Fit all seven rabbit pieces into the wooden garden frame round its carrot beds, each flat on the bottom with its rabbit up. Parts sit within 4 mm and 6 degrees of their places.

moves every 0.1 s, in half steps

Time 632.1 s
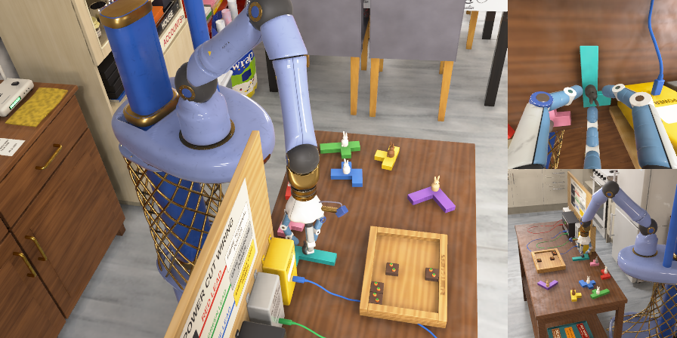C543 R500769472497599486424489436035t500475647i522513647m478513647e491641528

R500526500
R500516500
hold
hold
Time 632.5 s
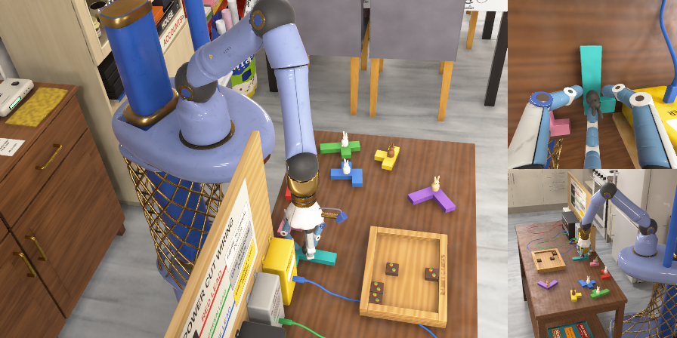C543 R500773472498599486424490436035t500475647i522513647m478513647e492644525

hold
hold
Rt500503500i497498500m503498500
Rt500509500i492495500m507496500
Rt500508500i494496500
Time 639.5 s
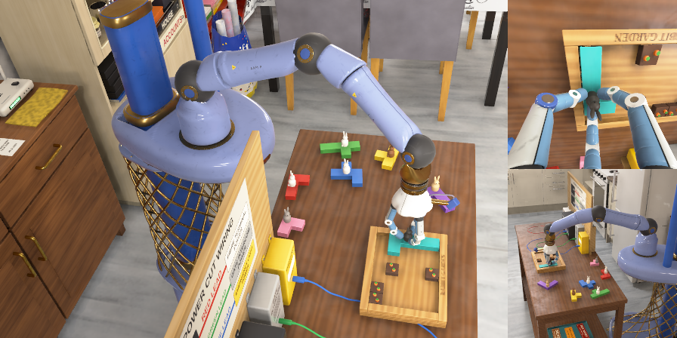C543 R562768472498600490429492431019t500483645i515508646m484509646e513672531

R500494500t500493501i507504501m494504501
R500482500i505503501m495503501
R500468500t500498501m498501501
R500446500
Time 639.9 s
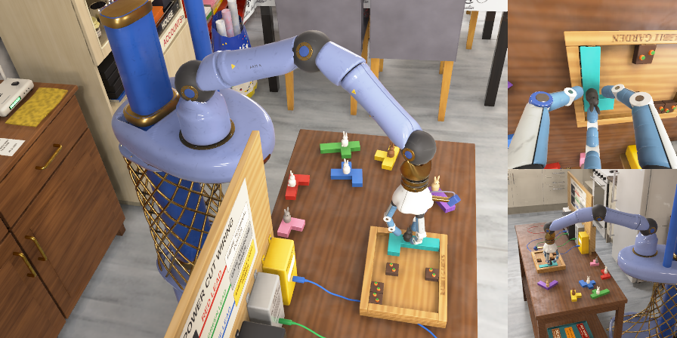C543 R562765472498600490429492430033t500476646i521512646m479513646e512670532

R499434502t500499501
R495448513497500492500
R491470531493500483500
R484486562491500470500
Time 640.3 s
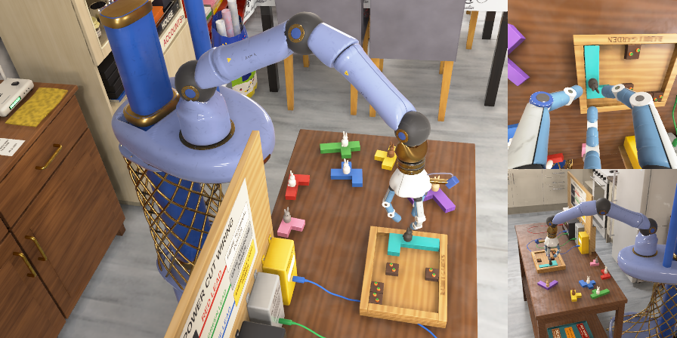C543 R562754473503599489428494431034t500475647i521512646m478513647e508658537

R475496588487498460500
R468500605490498459500
R466502611494500463500
R467502609499500472500
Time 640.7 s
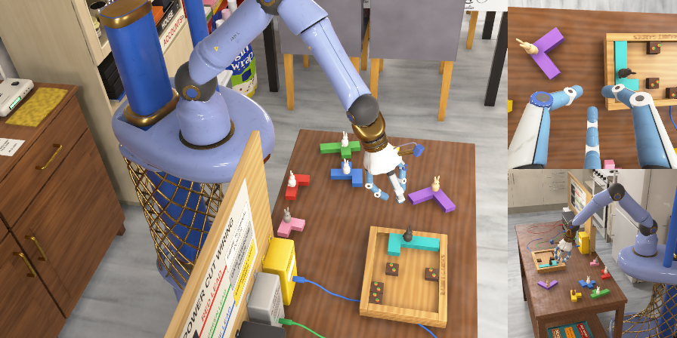C543 R557753493531593482429510430034t500475647i521512646m478513647e493637545

R465500608504500479500
R469500608506500488500
R472500607510498494500
R474502608514498503500
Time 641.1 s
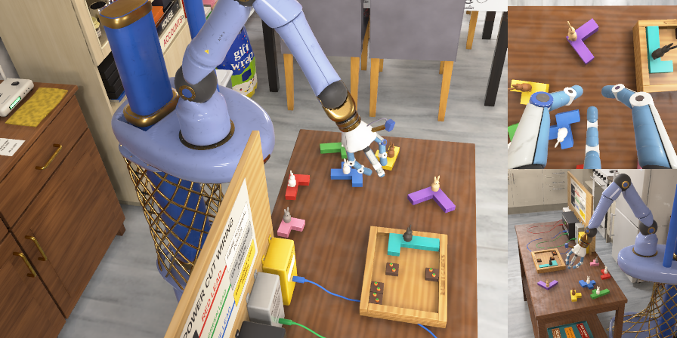C543 R549753520544588484432522430034t500475647i521512646m478513647e480629540

R475502602518500509500
R480502587516500513500
R487500570512498515500
R488500559511498517500
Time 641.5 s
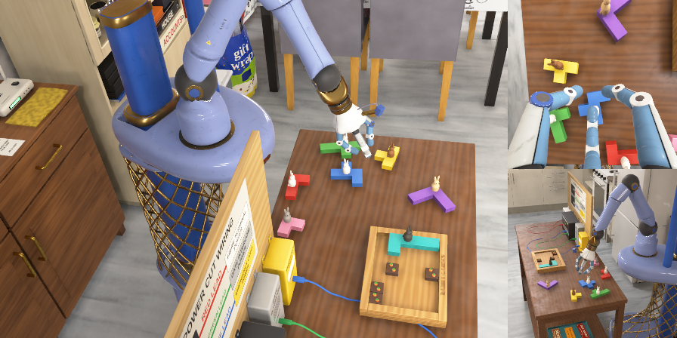C543 R544753540537593494430523432034t500475647i521512646m478513647e480627558

R488500563513500523500
R485502582517500533500
R482508596517500545500
R481516594515500553500
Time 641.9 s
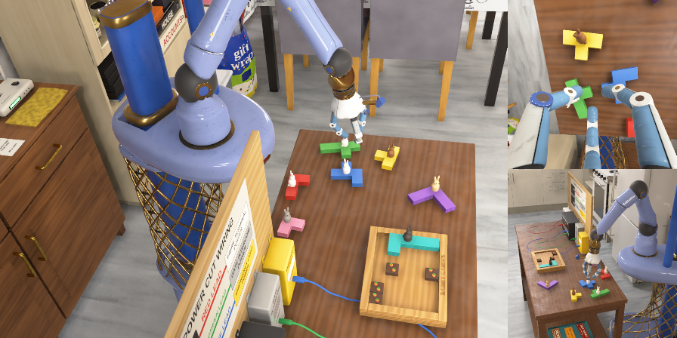C543 R540754557513599506426514434034t500475647i521512646m478513647e483631576

R483522577515500550500
R489522553512500538500
R495516531508498524500
R498508512
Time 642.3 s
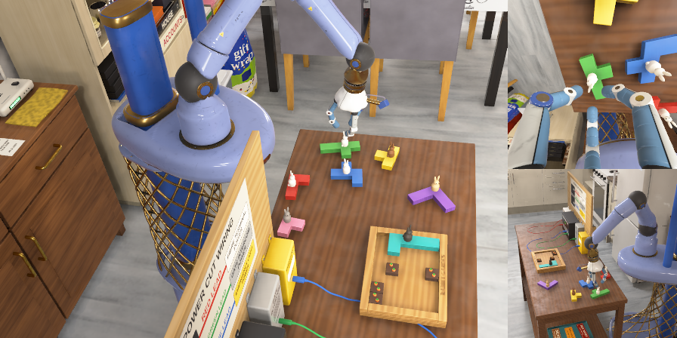C543 R536758569486598512424497435034t500475647i521512646m478513647e491640583

hold
hold
hold
hold
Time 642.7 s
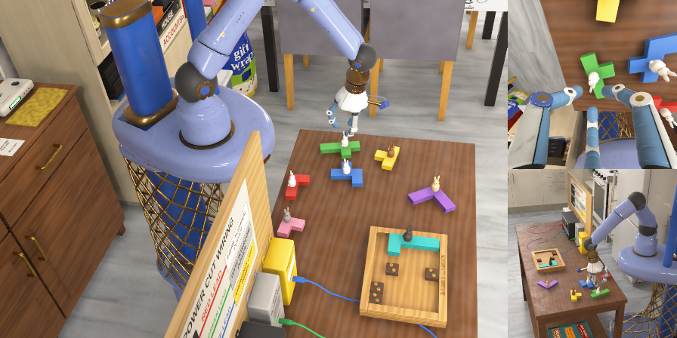C543 R536758570484598513425496434034t500475647i521512646m478513647e492640583

R499514502
R500530504500502500500
R501544503
R500550500
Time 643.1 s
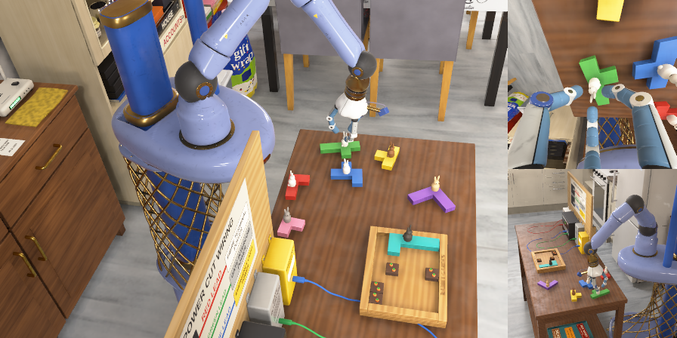C543 R536766571483598513424496435034t500475647i521512646m478513647e495644584

R498544499
R500534500
R500522500
R500512500
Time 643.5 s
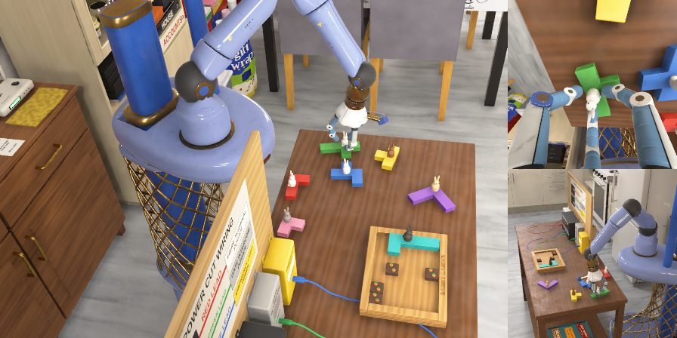C543 R536772571484598513424496435034t500475647i521512646m478513647e499648584

hold
hold
Rt500503500i499499501m502499500
Rt500509500i494497501m507496500
Rt500511500i491495501m510494500
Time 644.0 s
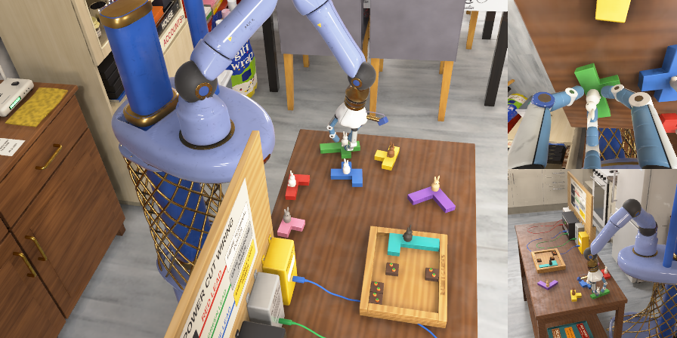C543 R536773571484598513424496435029t500478647i519511646m480511647e499648584

Rt500505498i495497498m506496498
Rt500514492i482489489m519489489
Rt500523486i472483479m528484479
Rt500528482i467481472m533482472
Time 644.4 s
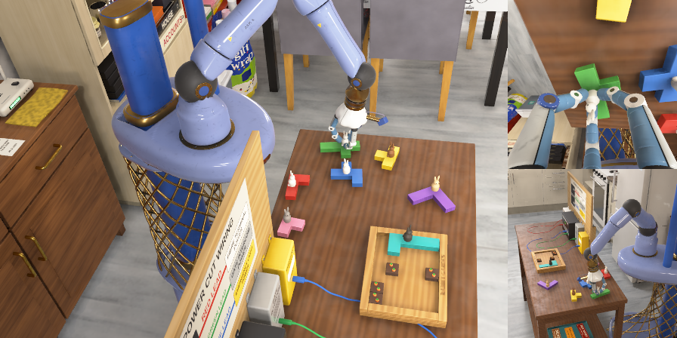C543 R536773571484598513424496435015t500485645i514508645m487507645e499649584

R500490500t500529481i465480470m534481470
R500480500
R498468499i465479469
R499460497
